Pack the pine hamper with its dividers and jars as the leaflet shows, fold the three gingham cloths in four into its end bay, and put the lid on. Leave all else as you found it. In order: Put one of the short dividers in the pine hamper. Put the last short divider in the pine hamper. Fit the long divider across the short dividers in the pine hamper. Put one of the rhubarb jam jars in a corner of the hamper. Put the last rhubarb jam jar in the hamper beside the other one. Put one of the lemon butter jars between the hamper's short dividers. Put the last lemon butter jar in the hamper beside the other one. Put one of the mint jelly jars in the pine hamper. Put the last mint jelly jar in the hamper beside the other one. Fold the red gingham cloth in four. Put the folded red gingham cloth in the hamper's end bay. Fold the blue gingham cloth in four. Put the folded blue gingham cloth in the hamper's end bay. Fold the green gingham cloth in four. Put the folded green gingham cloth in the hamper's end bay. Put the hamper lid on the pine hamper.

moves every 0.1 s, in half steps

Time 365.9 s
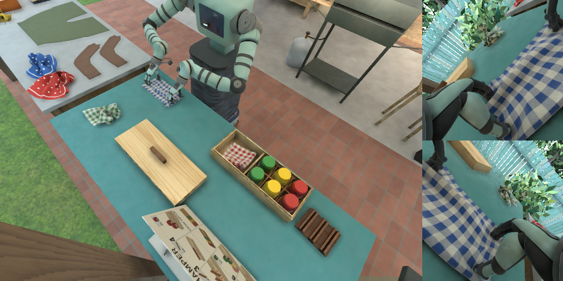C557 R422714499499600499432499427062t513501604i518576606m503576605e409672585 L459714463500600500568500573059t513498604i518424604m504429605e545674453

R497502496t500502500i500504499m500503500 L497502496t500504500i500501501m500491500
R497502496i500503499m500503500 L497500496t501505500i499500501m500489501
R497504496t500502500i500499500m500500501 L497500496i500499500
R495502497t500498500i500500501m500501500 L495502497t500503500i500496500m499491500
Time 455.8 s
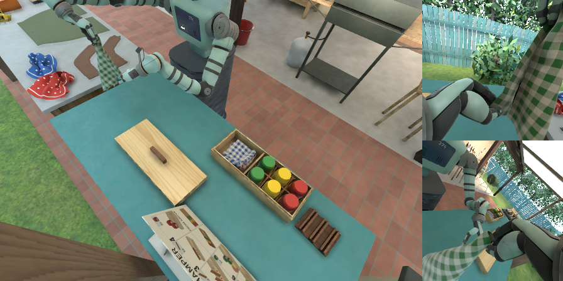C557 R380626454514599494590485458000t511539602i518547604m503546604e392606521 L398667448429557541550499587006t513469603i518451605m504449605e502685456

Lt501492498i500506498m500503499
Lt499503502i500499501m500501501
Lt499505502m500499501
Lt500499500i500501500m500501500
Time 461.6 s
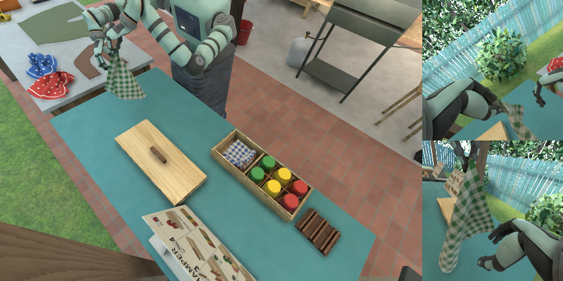C557 R388656457547587484469500405039t512514605i518565605m503565605e368641556 L408624438475597503567515573000t513465604i519455605m503460604e490631432

R497502508495510493500
R494502513495512491500
R490502515494514489500 L502496502
R488504518492516487500
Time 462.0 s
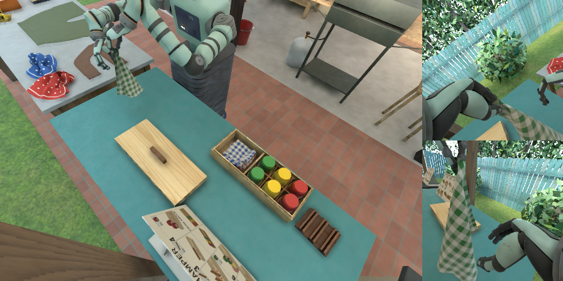C557 R386657459552582476460499409039t513513604i518565605m503565605e367644561 L408624438475597503567515573000t513465604i519455605m503460604e490631432

R487506522492518485500
R485506524492520485500
R483506523492520485500
R485506522492520485500
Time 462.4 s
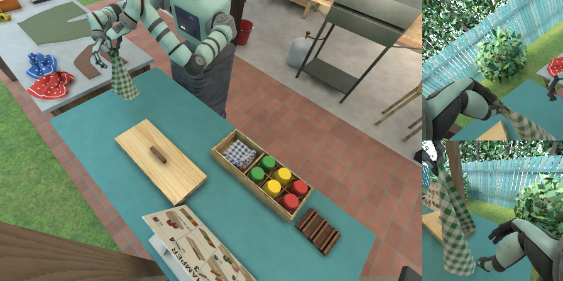C557 R382659464556574463446499416039t513513604i518565605m503565605e366648570 L408624438475597503567515573000t513465604i519455605m503460604e490631432

R487506520492518487500
R490504515492514489500
R494504513495512491500
R497502510497508494500
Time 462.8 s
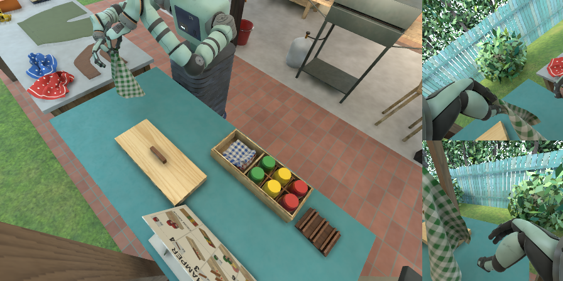C557 R380661467557567453437499422039t513513604i518565605m503565605e367652577 L408624438475597503567515573000t513465604i519455605m503460604e490631432

R499498506497504496500
R500498502
hold
hold
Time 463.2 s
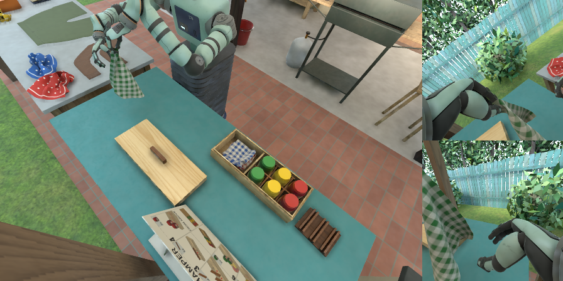C557 R379661467558566452436500423039t513513604i518565605m503565605e367652578 L408624438475597503567515573000t513465604i519455605m503460604e490631432

hold
hold
hold
R504496499 L506496499
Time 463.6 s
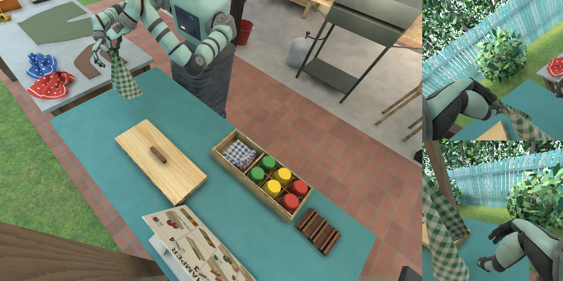C557 R379661467558566452436500423039t513513604i518565605m503565605e367652578 L408624438475597503567515573000t513465604i519455605m503460604e490631432

R504496497
hold
hold
hold
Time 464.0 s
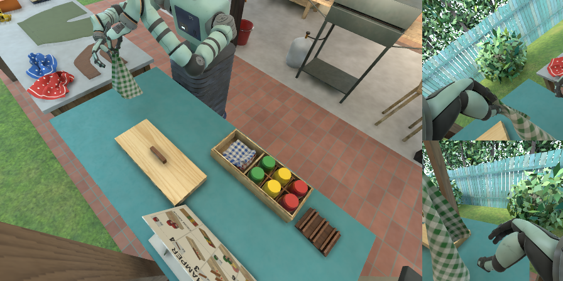C557 R380661467558566452437500423039t513513604i518565605m503565605e367652578 L408624438475597503567515573000t513465604i519455605m503460604e490631432

hold
hold
hold
hold
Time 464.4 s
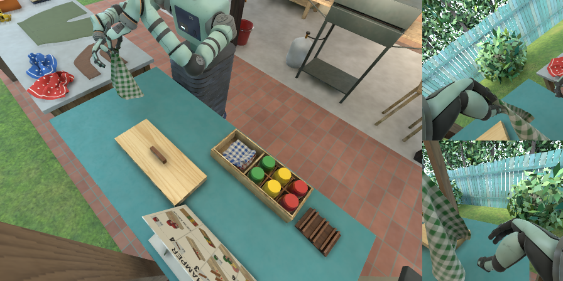C557 R380661467558566452437500423039t513513604i518565605m503565605e367652578 L408624438475597503567515573000t513465604i519455605m503460604e490631432

hold
hold
hold
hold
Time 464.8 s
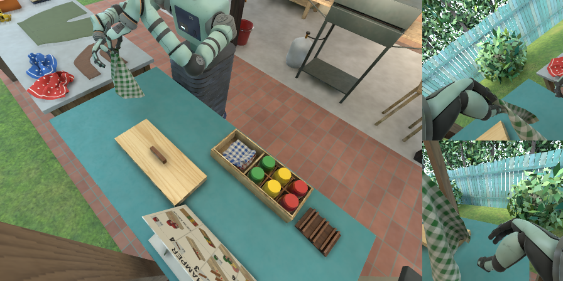C557 R380661467558566452437500423039t513513604i518565605m503565605e367652578 L408624438475597503567515573000t513465604i519455605m503460604e490631432

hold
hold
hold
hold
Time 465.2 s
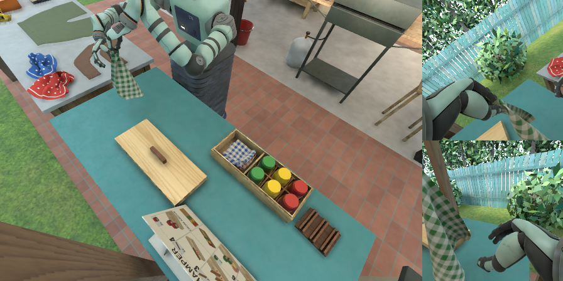C557 R380661467558566452437500423039t513513604i518565605m503565605e367652578 L408624438475597503567515573000t513465604i519455605m503460604e490631432

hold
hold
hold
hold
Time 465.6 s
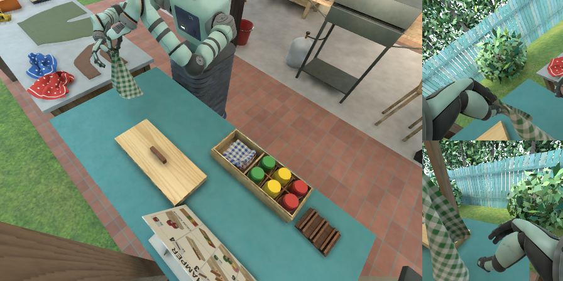C557 R380661467558566452437500423039t513513604i518565605m503565605e367652578 L408624438475597503567515573000t513465604i519455605m503460604e490631432

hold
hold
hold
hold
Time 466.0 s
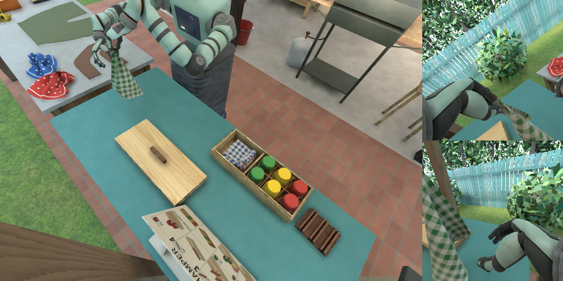C557 R380661467558566452437500423039t513513604i518565605m503565605e367652578 L408624438475597503567515573000t513465604i519455605m503460604e490631432

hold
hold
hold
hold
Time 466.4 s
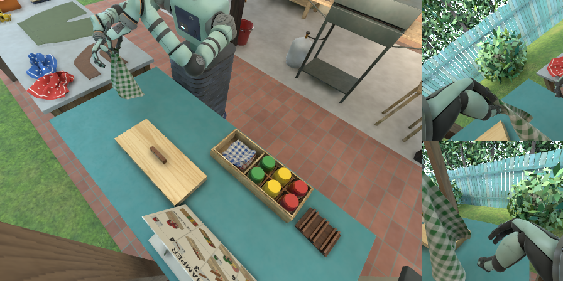C557 R380661467558566452437500423039t513513604i518565605m503565605e367652578 L408624438475597503567515573000t513465604i519455605m503460604e490631432

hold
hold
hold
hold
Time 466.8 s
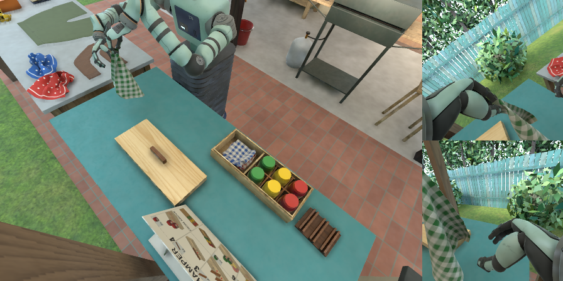C557 R380661467558566452437500423039t513513604i518565605m503565605e367652578 L408624438475597503567515573000t513465604i519455605m503460604e490631432

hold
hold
R504498497500504498500t500504500i500497500m500497500
R505502495497506494500m500499500
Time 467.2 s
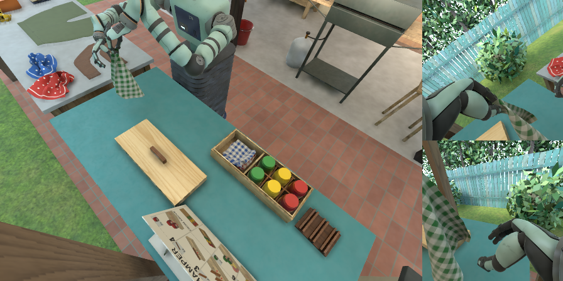C557 R380661466558565451435500424036t513515604i518563605m503564605e367652577 L408624438475597503567515573000t513465604i519455605m503460604e490631432

R507506489495508491500t500508499i500495499m500498499
R508508483492510487500t500501500i500499500m500499500
R511512476490514485500t500504500i500497500m500498500
R513514474490518483500t500498501i500501501
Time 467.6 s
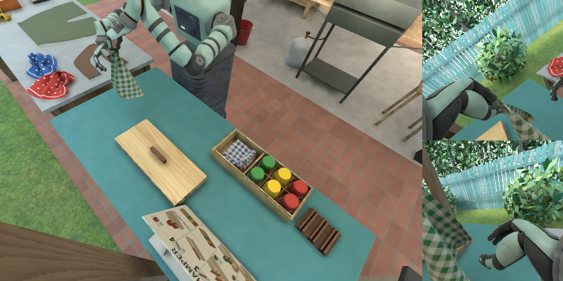C557 R381663461559556442429503430029t513519604i518560605m503562605e369658576 L408624438475597503567515573000t513465604i519455605m503460604e490631432

R513514474487518482500t500498500i500501500
R513516474487516480500i500501500
R515516474489518481500t500499500
R515514474489518481500
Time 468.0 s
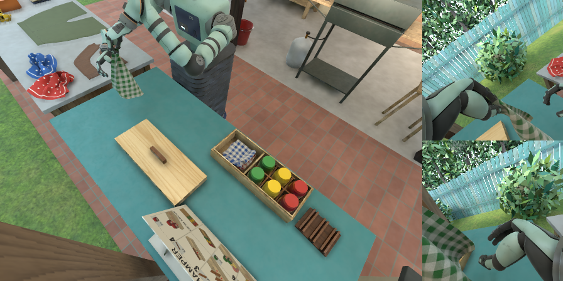C557 R384667455558541430421509439032t513517604i518561605m503561605e375668572 L408624438475597503567515573000t513465604i519455605m503460604e490631432

R513514474487516482500
R513514474488516484500
R513512476492514487500
R515510478495510491500
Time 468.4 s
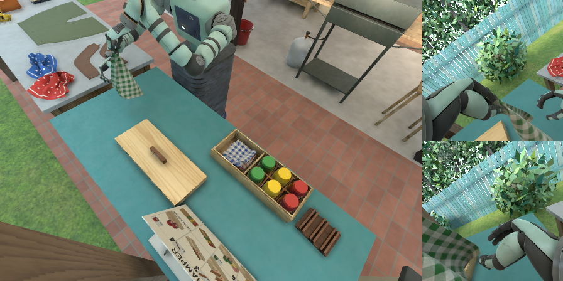C557 R386670449555529422417514447032t513517605i518561605m503561605e383677567 L408624438475597503567515573000t513465604i519455605m503460604e490631432

R515508480495506495500
R514504482
R514502484
R514502484
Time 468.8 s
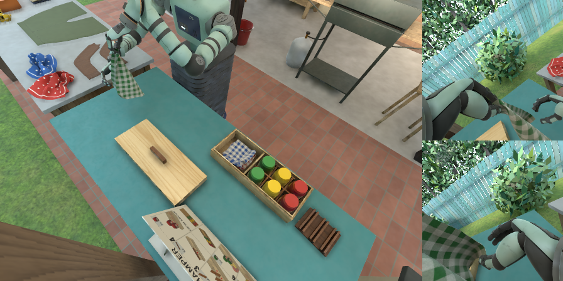C557 R388671445554527420416515448032t513517605i518561605m503561605e387680563 L409624438475597503567515573000t513465604i519455605m503460604e490631432

R514502484
R514502484
R512502486
R511502488
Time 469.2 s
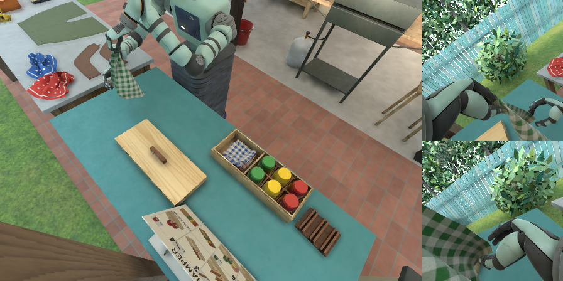C557 R391673441554527420416515448032t513517605i518561605m503561605e389681559 L409624438475597503567515573000t513465604i519455605m503460604e490631432

R509500491
R505498495
hold
hold
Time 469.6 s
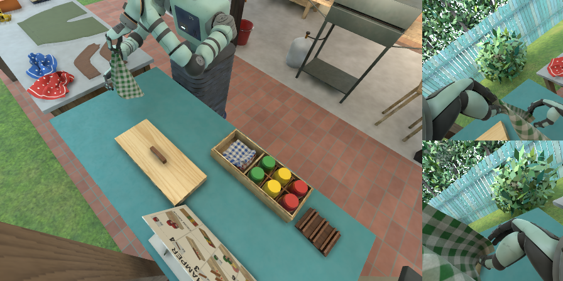C557 R392673440554527420416515448032t513517605i518561605m503561605e390681558 L409624438475597503567515573000t513465604i519455605m503460604e490631432

hold
hold
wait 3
Rt500502500i500498500m500499500
Rm500500501
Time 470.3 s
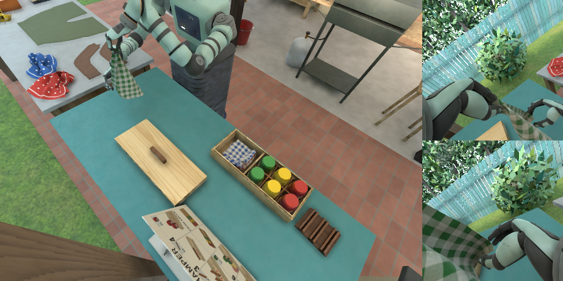C557 R392673440554527420416515448030t513518605i518560605m503561605e390681558 L409624438475597503567515573000t513465604i519455605m503460604e490631432

Rt501507499i500496499m500499500
Rt500502500i500498500m500497500
Rt500504499i500497499m500498499
Rt500499500i500501500m500499500
Ri500501500
Rt500503500i500498500m500499500
Rt500508498i500494499m500497499
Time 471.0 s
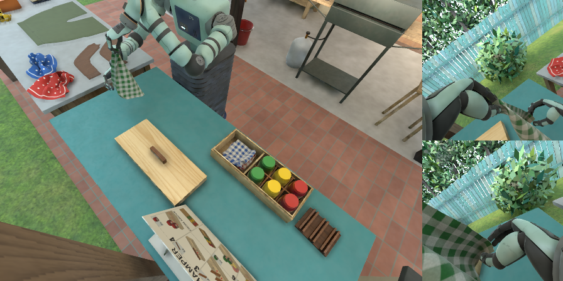C557 R392673440554527420416515448024t513522604i518558605m503559605e390681558 L409624438475597503567515573000t513465604i519455605m503460604e490631432

Rt501511497i499493498m500496499
Rt500499501i500500501m500497501
Rt500497501i500502501m500501501
Rt499494502i500504502m500500501
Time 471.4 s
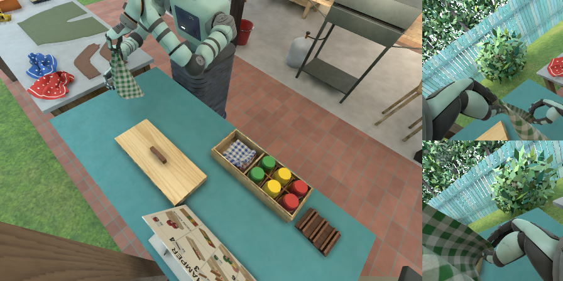C557 R392673440554527420416515448016t513526604i518554605m503556605e390681558 L409624438475597503567515573000t513465604i519455605m503460604e490631432

Ri500501500
Rt500503499i500497499m500498499
Rt500502500i500496500m500496500
Rt500503500i500498500m500499500
Rt500506498i500497499m500498499
